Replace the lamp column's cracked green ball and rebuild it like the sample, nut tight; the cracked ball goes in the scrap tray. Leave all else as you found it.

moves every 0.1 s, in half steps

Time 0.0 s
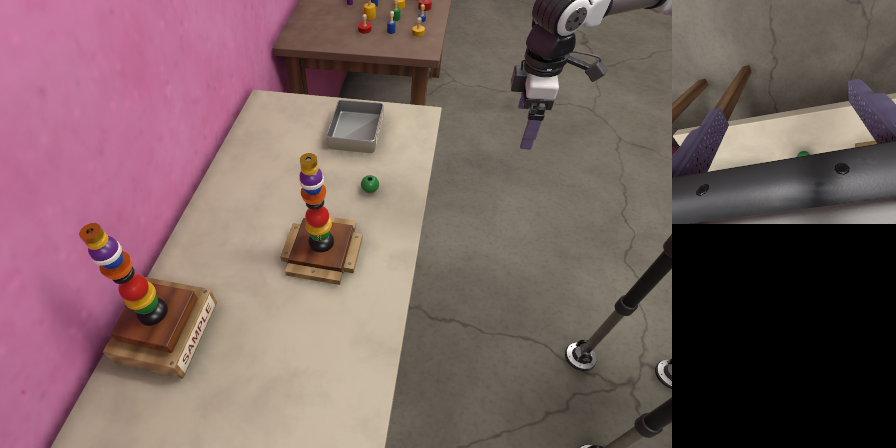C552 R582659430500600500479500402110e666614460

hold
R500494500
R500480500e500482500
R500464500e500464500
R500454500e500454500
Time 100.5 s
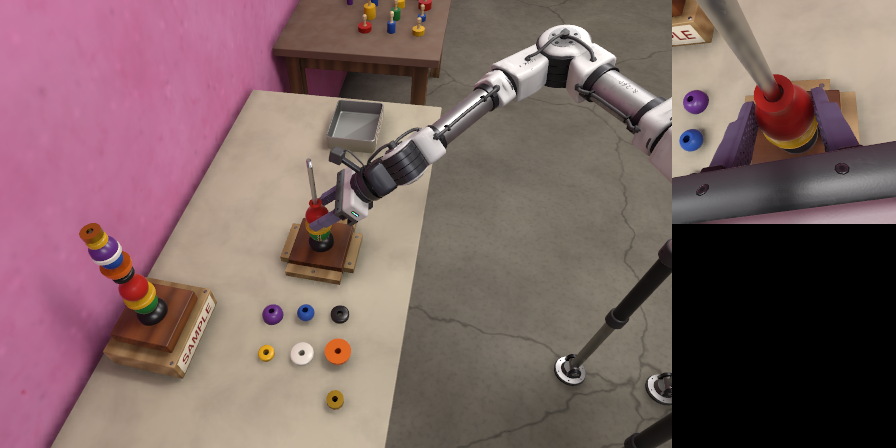C552 R476691405424565504505500600048e597632447

hold
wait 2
R500482500
R500460500
R500434500
R500418500
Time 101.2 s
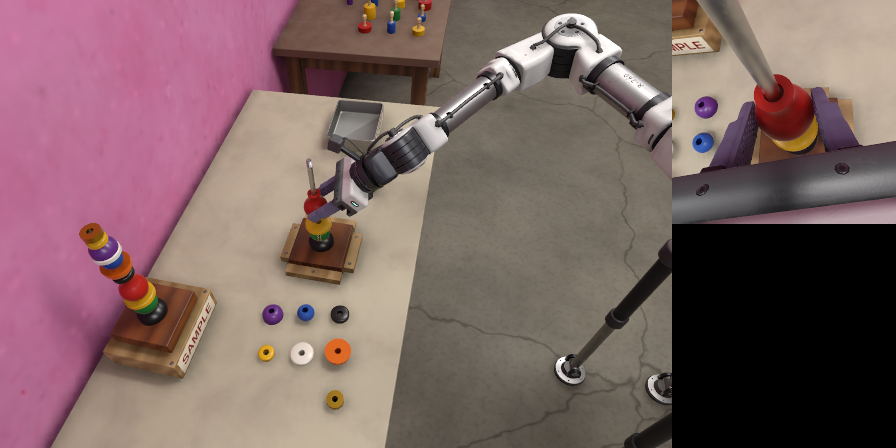C552 R476681405424565504505500600048e597627447

R500406500
R500402500
R501402498
R498402499
R498404499
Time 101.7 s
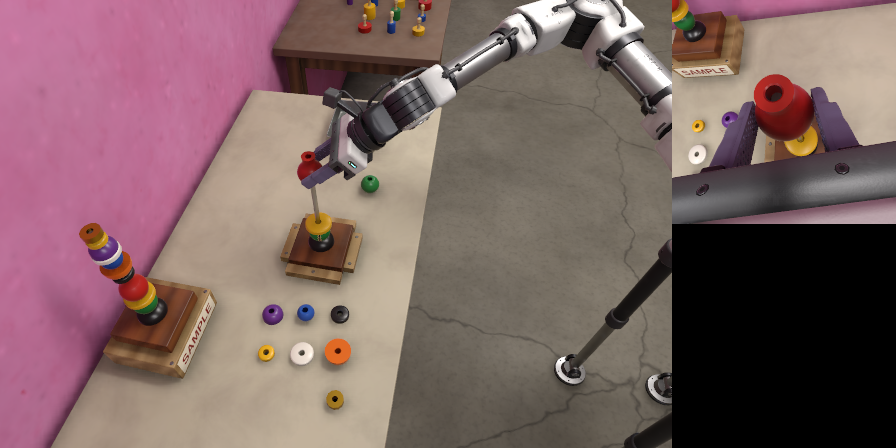C552 R476656405424565504506500600048e600611445

R500410500
R500430500
R501452498e503490499
R509476487500498500500e499514506
R520494469500496500500e501516507
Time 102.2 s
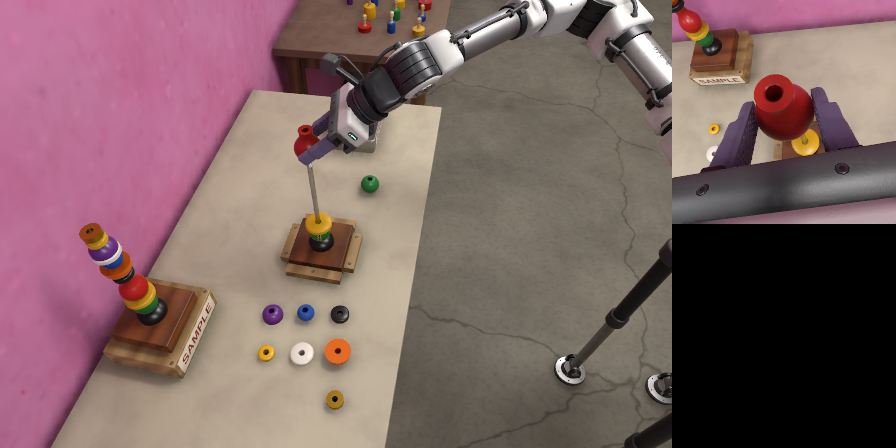C552 R477643403424565503505500600048e601605444

R535514448500494500500
R545532431500492500500
R550548422500490500500
R550560422500490500500
R546570425500490500500
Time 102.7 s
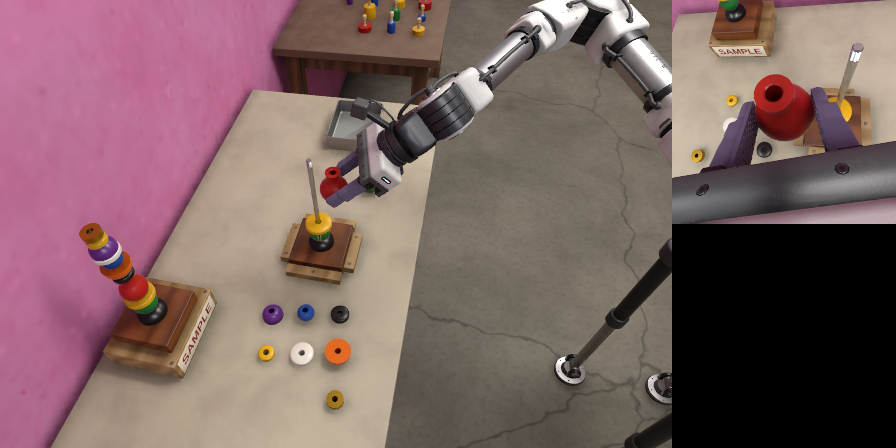C552 R489653385423564498497500600048e601609446

R544576428500490500500
R542582434499490497500
R538586441499490497500
R535592448500490500500
R529596454500490500500
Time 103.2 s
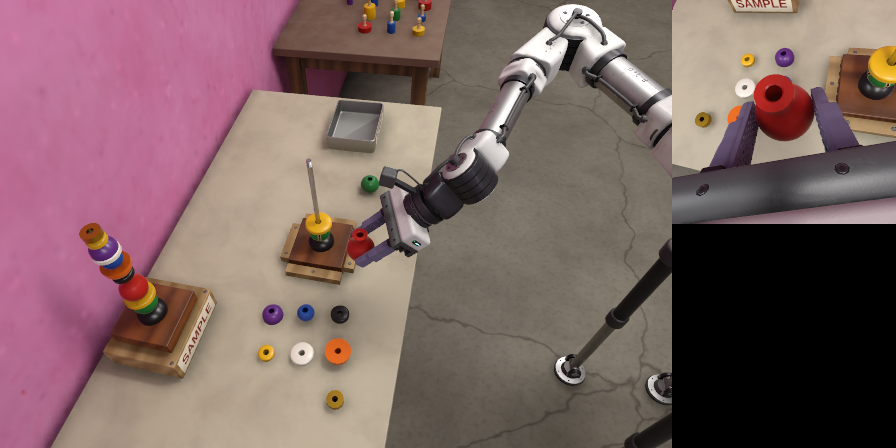C552 R499676369424565491488500599048e596622446

R526602461500490500500
R520604468500490500500
R517602475500490500500
R511598483500490500500
R508590488500492500500
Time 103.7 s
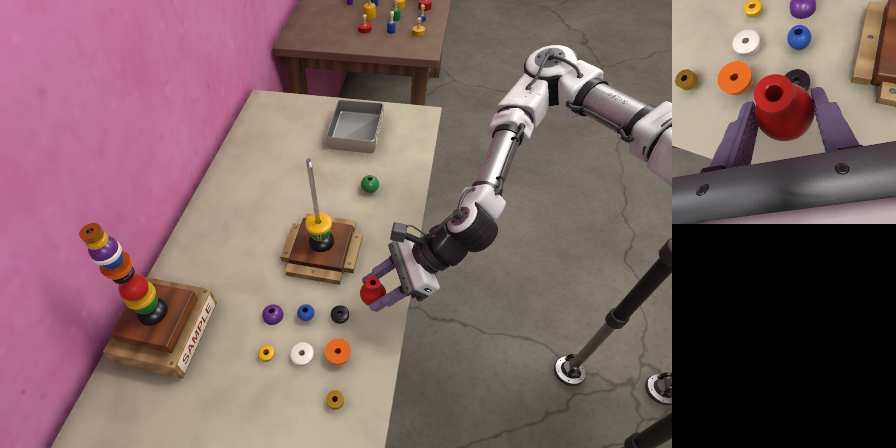C552 R503702362425565484479500598048e594641446

R505580494500494500500
R502564496
R500548500500498500500
R500532500
R502520501
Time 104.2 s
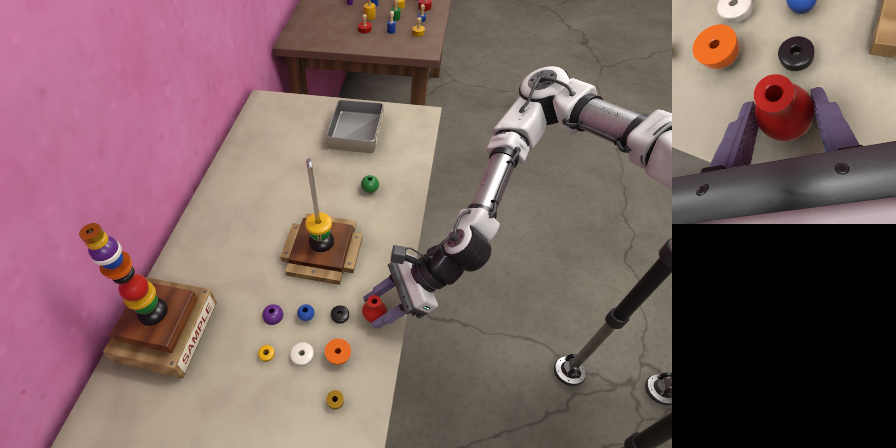C552 R503715361426565482477500597048e595652444

R500510500
hold
hold
R500502500501500498514
R500502500501500498518
R500500500
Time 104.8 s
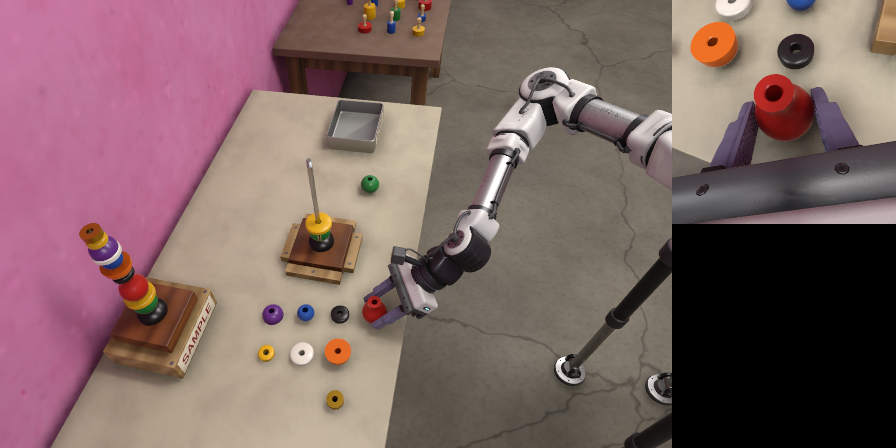C552 R504716361426565482477500597048e595652444

hold
hold
hold
hold
R512482504
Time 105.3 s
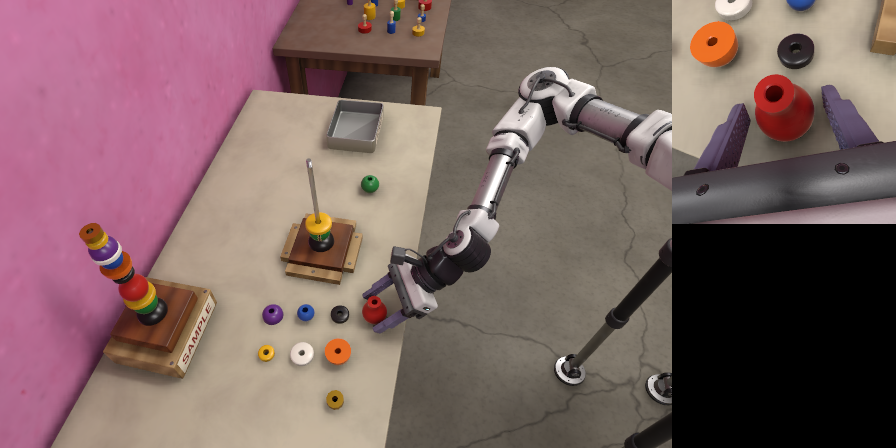C552 R504716361426565482477500597066e595652444

R522462506
R530444508e524466519
R531440509500500500506e525462517
R523448516500502500500
R506458528500506500500
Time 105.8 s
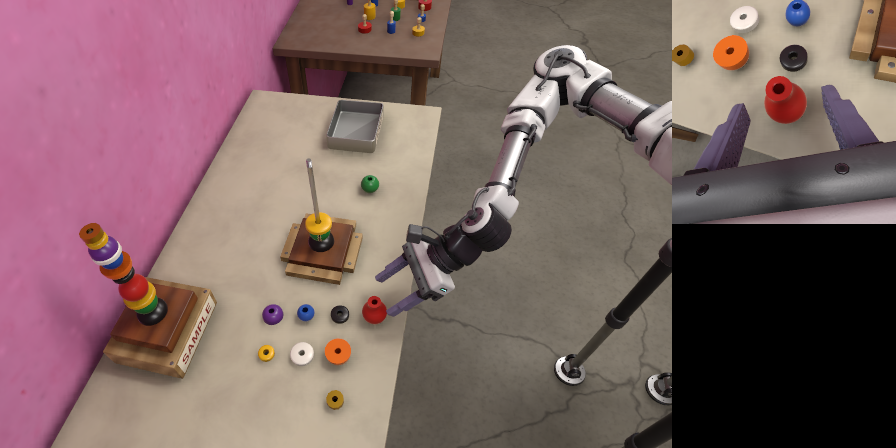C552 R510702364426565483478500598068e600643448

R484460550500510500500
R466456573500514500500
R454456589500516500500
R446460596500518500500
R438466599500518500500
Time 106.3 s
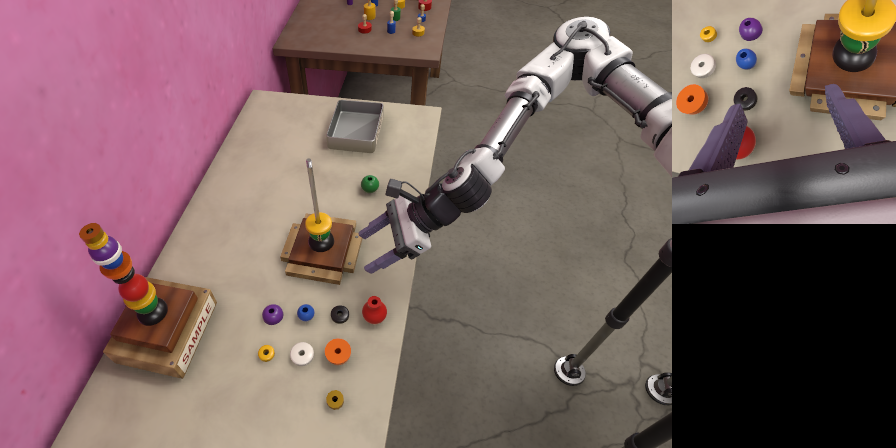C552 R500692385424565493491500600072e606631451

R436472598500518500500
R436480589500518500500
R439488575500516500500
R448500550502512501500
R459512529
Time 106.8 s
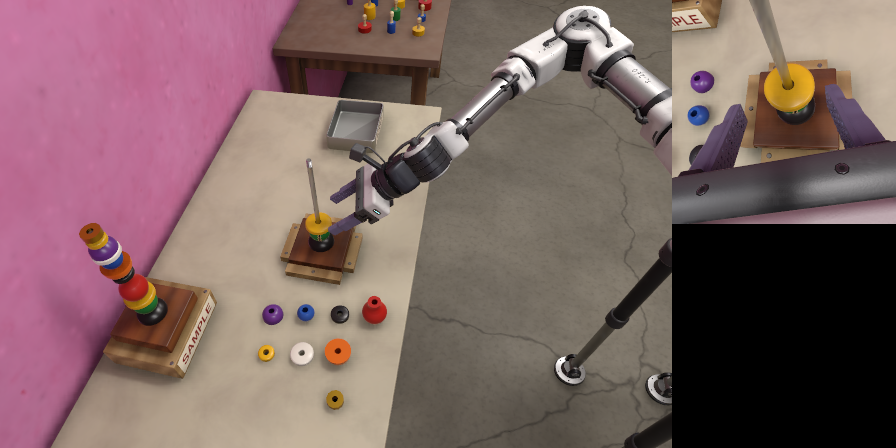C552 R485689404424565504504500600072e603625449

R461526512499502502500
R460532505
R464532500
R473522500
R487512500
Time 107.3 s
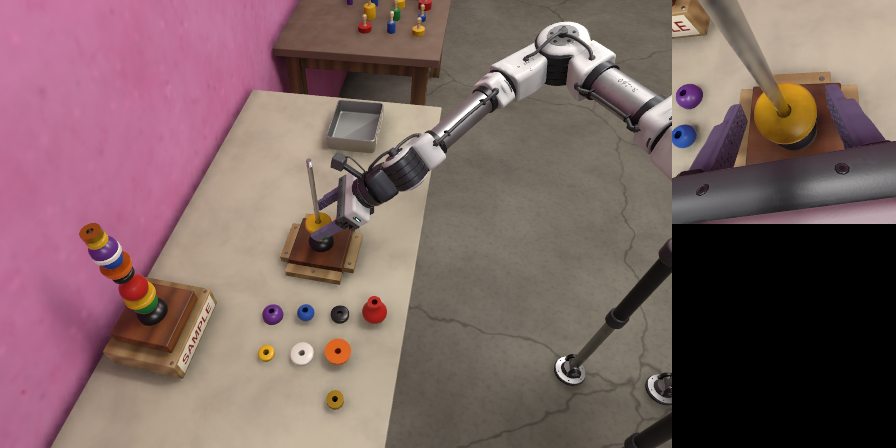C552 R476696405424565503505500600072e596631447

hold
hold
hold
R500500500500502500473
hold
hold
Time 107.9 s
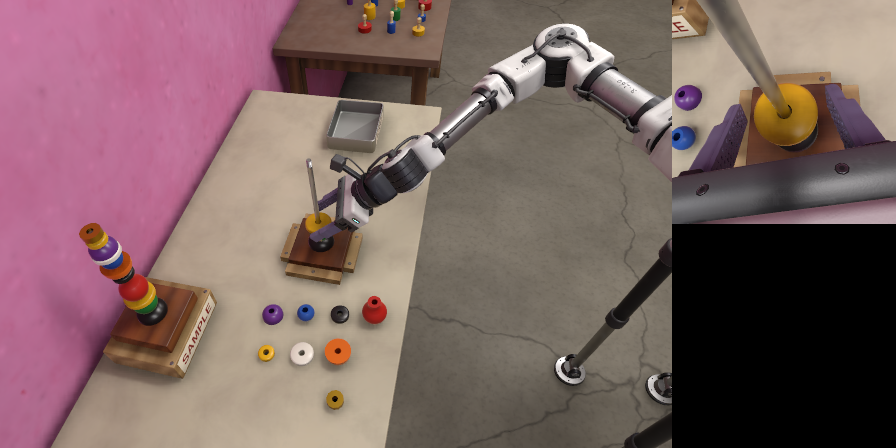C552 R476696405424565504506500600067e595631447

hold
hold
hold
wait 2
R500480500
R500458500
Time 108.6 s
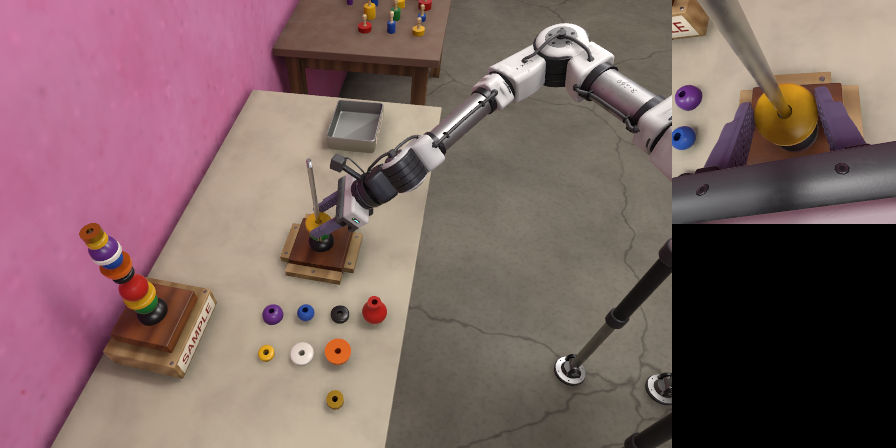C552 R476695405424565504506500600055e596631447

R500430500
R500412500e508438497
R500402500e508430493
R500400500e512432493
R500398500e512430488
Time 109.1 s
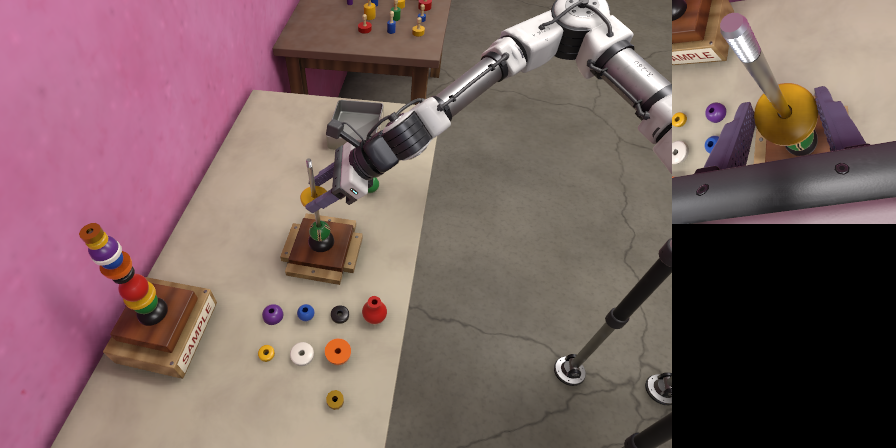C552 R476673405424565504506500600055e598615446

R500398500
R498400499e512458493
R498406499e510482498
R500426500e507490499
R503446499e504500502
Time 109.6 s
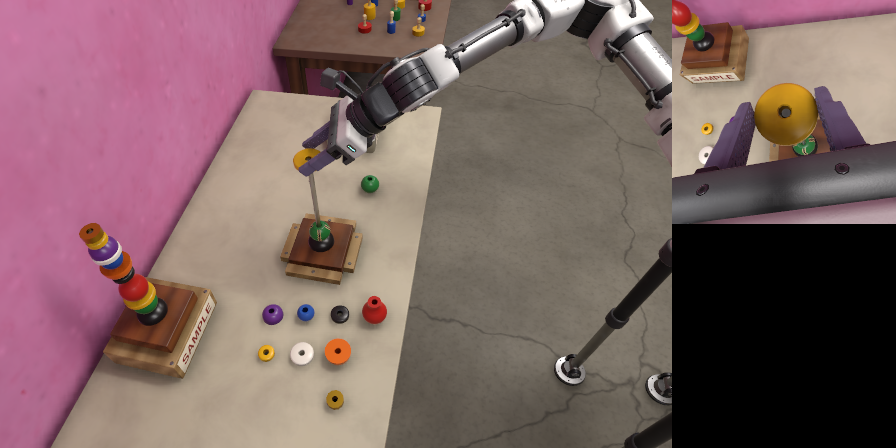C552 R476648405424565504506500600055e601605444

R513466491500498500500e505514507
R528484480e513512509
R549512464500496500500
R565534450
R569560447500496500500
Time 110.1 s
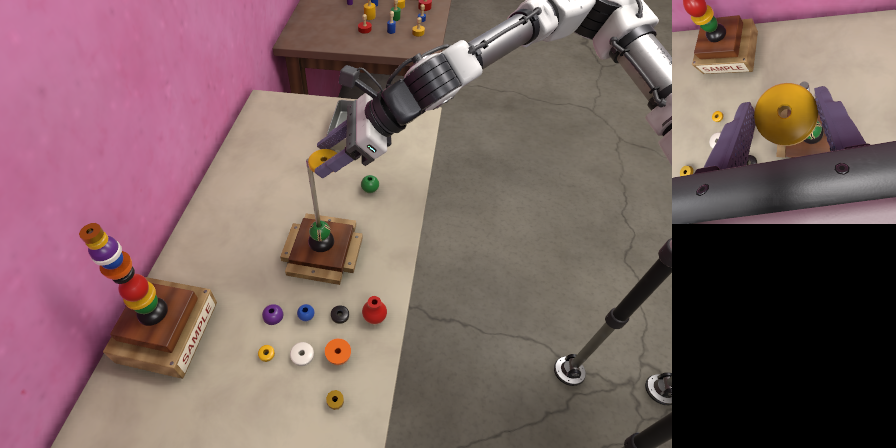C552 R485647398424565503504500600055e605607447

R565580450500496500500
R556594459501494498500
R547600463
R539606470500496500500
R532612476500496500500
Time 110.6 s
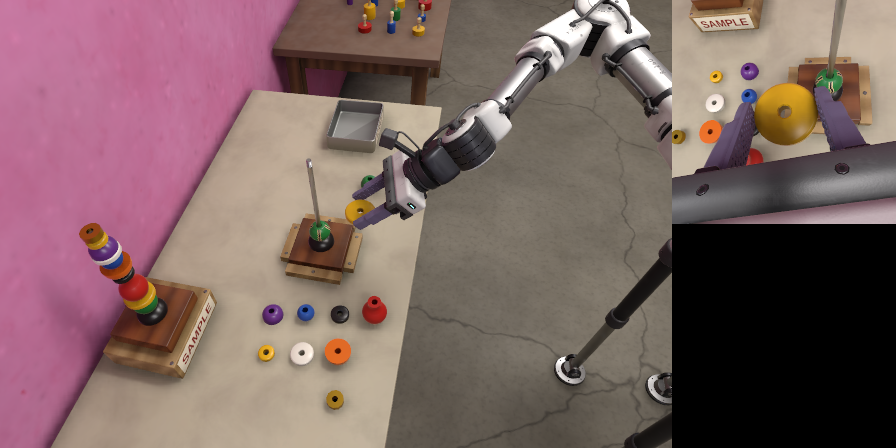C552 R499670387424565500500500600055e607620450

R525614481500494500500
R519614485
R514610489500496500500
R511606492498496499500
R507598495500496500500
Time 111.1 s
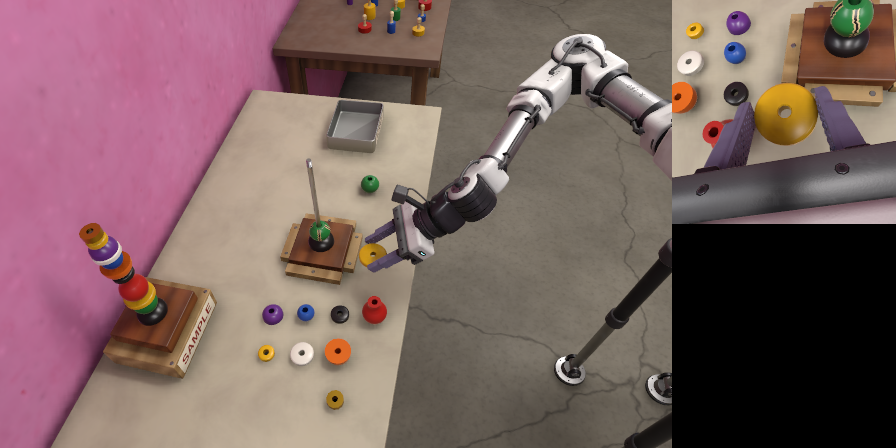C552 R504699383424564496495500600055e608641451

R504590497500496500500
R503572499
R502554501
R500536500
R500522500
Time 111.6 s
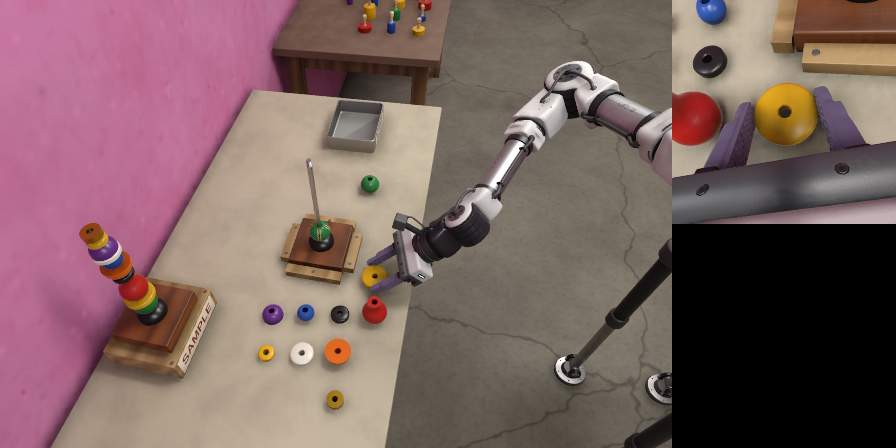C552 R505717382424564495493500600055e609654449

R500510500
hold
R500504500501500498500
hold
R500502500501500498513
hold
R499500502501500498517
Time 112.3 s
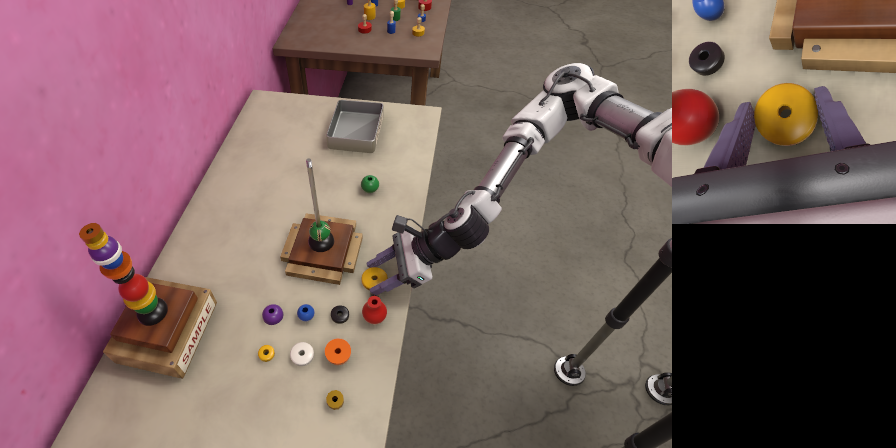C552 R505718382424565495493500600055e609654449

hold
R500500500
hold
hold
hold
R508484502e512498504
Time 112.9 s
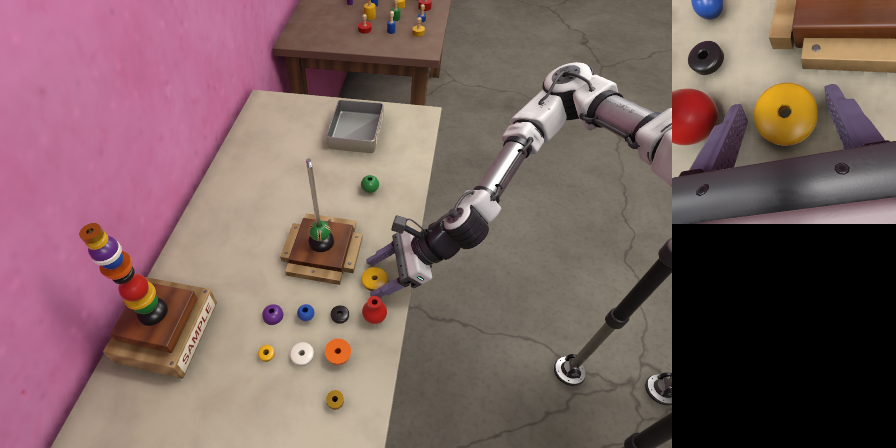C552 R505718382424565495493500600072e608654449

R517470502e518486509
R519464503
R513466506500502500490
R496464518
R478462531500504500500
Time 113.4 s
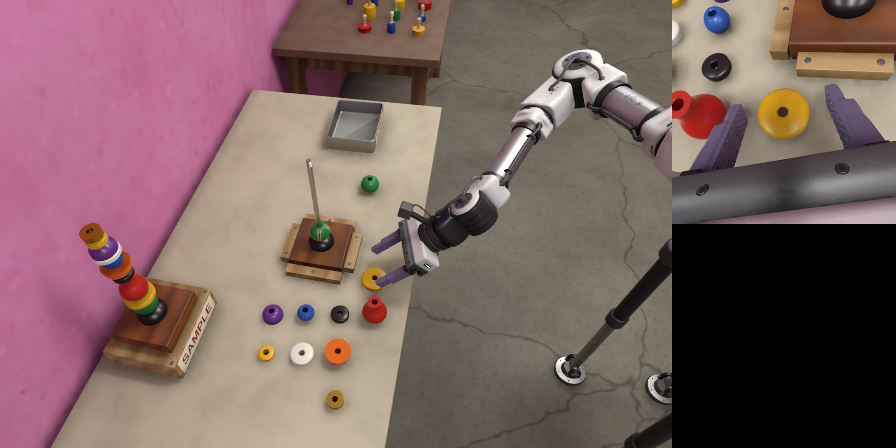C552 R507708385424565496494500600072e611648451

R456456548500508500500
R440452558500510500500
R429454563500510500500
R427462562499508502500
R434474552500508500500
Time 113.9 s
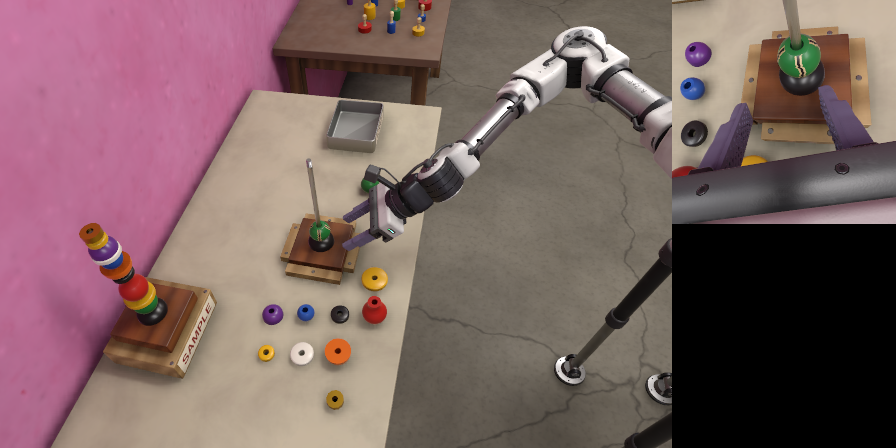C552 R491698400424565502503500600062e606636451

R446486538500506500500
R458502522
R468514511
R467524504500502500500
R466530501
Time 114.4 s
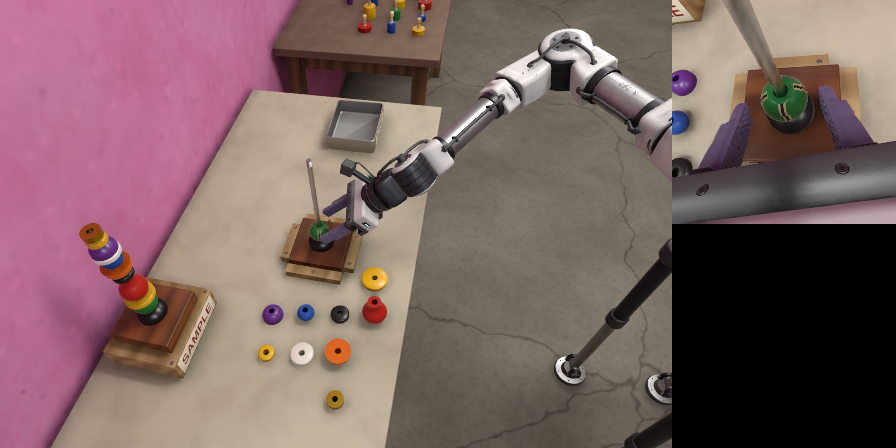C552 R480700405424565504505500600062e599635448

R470528501
R477520502
hold
R496502498
R500500500
hold
R500500500500500500474
